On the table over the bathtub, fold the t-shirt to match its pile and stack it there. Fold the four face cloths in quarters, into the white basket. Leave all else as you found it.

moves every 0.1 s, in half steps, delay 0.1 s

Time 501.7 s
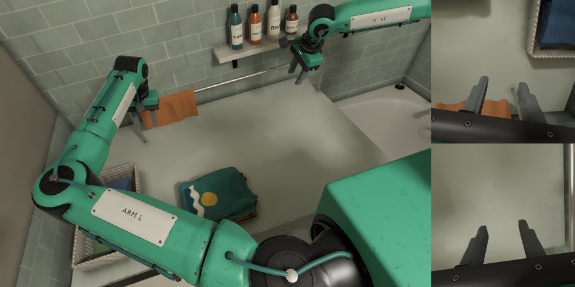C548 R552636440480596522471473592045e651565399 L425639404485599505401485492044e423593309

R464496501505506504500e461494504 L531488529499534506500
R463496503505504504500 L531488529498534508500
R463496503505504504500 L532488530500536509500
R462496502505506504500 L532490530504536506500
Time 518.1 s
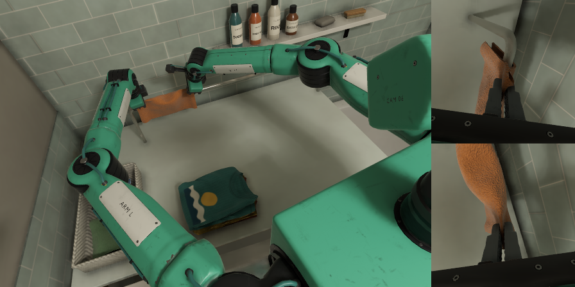C548 R453651457463582544488449585005e558591392 L407649446490585552471447580006e425604324

R505492494 L503490493
R504494495 L503492495
hold
hold
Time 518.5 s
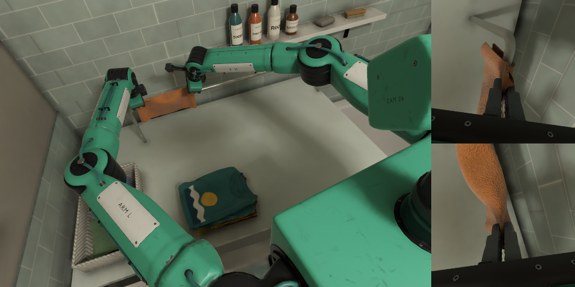C548 R454650457463582544488449585005e558591392 L407648445490585552471447580006e425603323

hold
R506480492 L505480494
R508460486 L508460488
R511440481 L509438480
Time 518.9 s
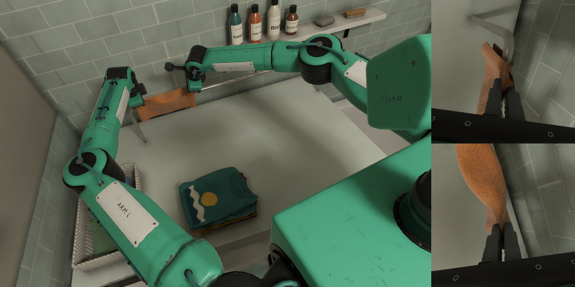C548 R454647456463582544488449585005e559588393 L407644444490585552471447580006e424602322

R511428476 L513426477e493464490
R511422476e507458494 L510420478
R510422478500498500500 L509422480
R511422481 L511422481
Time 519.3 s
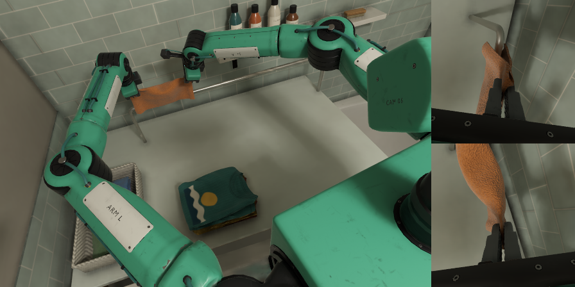C548 R455629451463582544488449585005e563577393 L409626439490585552471447580006e421593318

R513430477 L511428476
R517450464500498500500 L517452457500496500500
R522478448500496500500 L526478439500494500500
R525496441500494500500 L529496427500494500500
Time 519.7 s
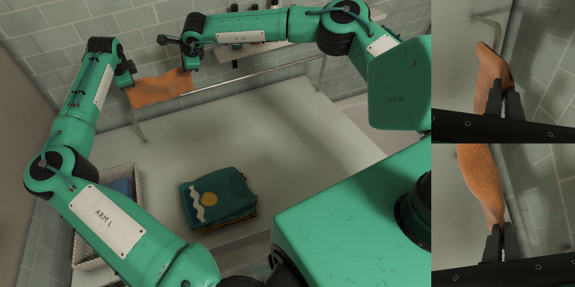C548 R458620443462582543486449585005e569569393 L413618429488584552469447579006e416589310

R527506442500492500500 L532504426500494500500e468500446
R529518447496490498500 L534516430496494498500e474500451
R529528452493490497500 L535526434493492497500
R527540455493490497500 L533542443491492496500
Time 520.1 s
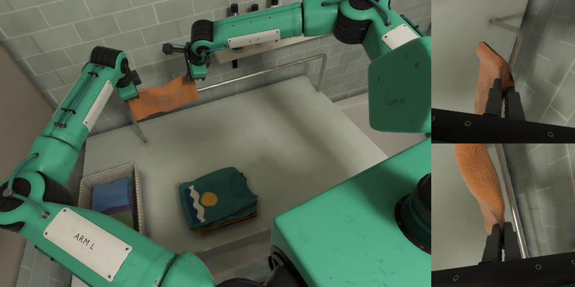C548 R463624432460583539480451585005e577565395 L418621416486585550465449578006e409589298

R525548461493490497500 L530550450493492497500
R518544471495490497500 L524544463495494497500
R513530482496494498500 L516530474495496497500
R509514491e499506502 L511514485
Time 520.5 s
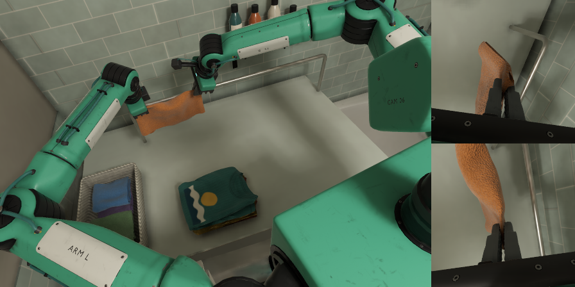C548 R467634426460585533474454585005e581568398 L423631408486588545460453579006e407593293

Re498502499
R503498497500498500500
hold
hold
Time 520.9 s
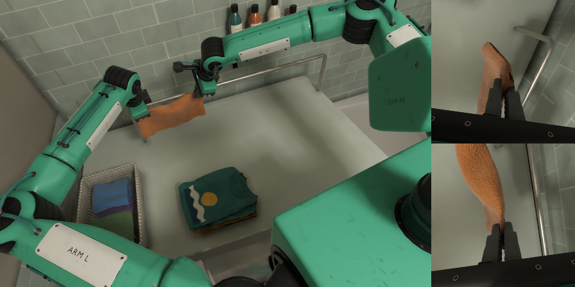C548 R467634426459585533474454585005e581567398 L423631407486588545460453579006e406593293

hold
L503498499
R504498500 L502498501
R504498502 L502500501
